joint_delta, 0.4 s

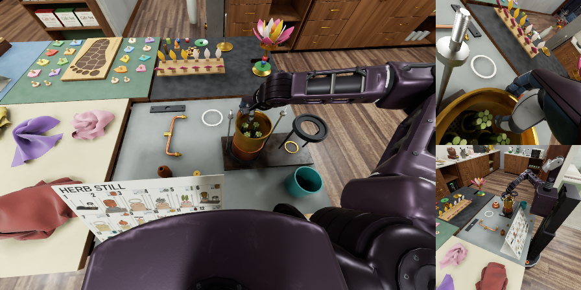R joints 102 54 -115 126 56 -59 69, 453 -136 199, -8 -2 -100, 96 26 -9, 28, tips 13 19 104, 20 59 105, 5 60 105, -9 33 54, -18 33 49. Torso joints 679. Base. Camera 115 -7 621, 47 -3 -88, -7 -100 0

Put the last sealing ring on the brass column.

R574503516488602485442534t500483500i500517500m500517500r500501502l500500500 B500500500
